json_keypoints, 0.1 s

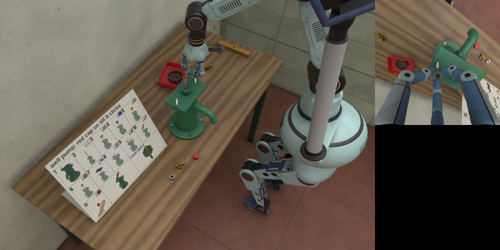R 398 183 990, -1 0 -100, -1 100 0, 15, tips 0 -14 146, 13 9 146, -14 7 146. Base. Camera -79 982 1897, 32 -50 -80, -84 -54 0
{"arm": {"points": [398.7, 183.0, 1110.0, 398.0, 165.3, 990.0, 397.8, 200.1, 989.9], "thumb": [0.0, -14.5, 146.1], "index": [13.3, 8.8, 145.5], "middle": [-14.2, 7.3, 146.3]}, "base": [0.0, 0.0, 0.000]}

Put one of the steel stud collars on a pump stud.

{"arm": {"points": [398.6, 183.0, 1105.0, 398.0, 172.5, 985.0, 397.8, 192.9, 984.9], "thumb": [0.0, -2.3, 139.8], "index": [-1.1, 1.9, 137.6], "middle": [2.4, -3.8, 136.3]}}
